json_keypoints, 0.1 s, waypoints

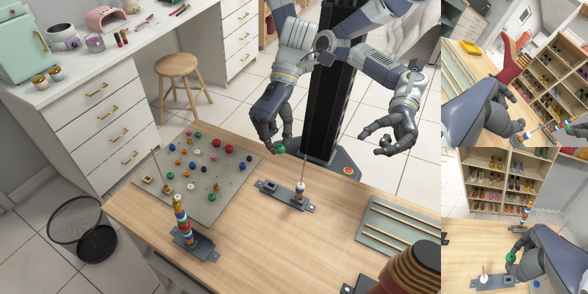R 575 65 197, 16 34 -93, 91 -42 0, 9, tips 15 29 124, 15 62 126, 7 45 64, -10 42 58, -22 41 52. L 445 235 172, 78 -60 -18, -61 -79 0, 21, tips 15 -21 125, 15 -72 125, 6 -44 74, -10 -40 66, -22 -39 60. Base. Camera 992 237 652, -55 -45 -71, -55 83 -9
{"right": {"points": [555.2, 23.9, 308.2, 561.4, 70.9, 197.0, 587.8, 58.6, 197.0], "thumb": [15.1, 29.3, 124.2], "index": [15.3, 62.0, 125.6], "middle": [6.7, 44.9, 64.3], "ring": [-10.4, 41.7, 57.7], "little": [-21.7, 41.2, 52.5]}, "left": {"points": [351.6, 307.1, 192.7, 432.9, 218.9, 171.7, 457.9, 251.8, 171.6], "thumb": [15.1, -21.4, 124.5], "index": [15.0, -71.9, 125.1], "middle": [6.3, -43.6, 74.1], "ring": [-10.0, -40.3, 65.9], "little": [-21.6, -39.3, 59.7]}, "base": [0.0, 0.0, 0.000]}

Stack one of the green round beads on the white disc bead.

{"right": {"points": [537.7, 68.5, 325.8, 547.0, 113.4, 214.4, 565.2, 105.1, 214.4], "thumb": [16.0, 37.3, 122.4], "index": [16.2, 54.5, 123.7], "ring": [-10.5, 41.9, 57.4], "little": [-21.4, 41.3, 52.6]}, "left": {"points": [351.9, 306.8, 193.3, 433.1, 218.6, 172.1, 458.3, 251.6, 171.9], "thumb": [15.2, -21.2, 124.6], "index": [14.7, -72.1, 125.1], "middle": [6.2, -43.6, 72.6], "little": [-21.0, -39.5, 59.2]}, "base": [-0.1, 0.3, 0.000]}
